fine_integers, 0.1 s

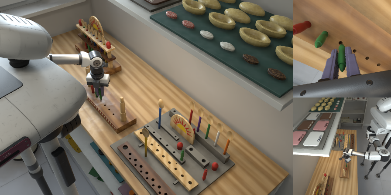R 588 211 100, 0 0 -100, 55 -84 0, 14. Base. Camera -81 -675 1101, 55 47 -69, 65 -76 0
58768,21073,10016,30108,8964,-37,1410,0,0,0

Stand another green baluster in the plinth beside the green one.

58717,21426,9816,30134,8982,-22,9,-16,3,0
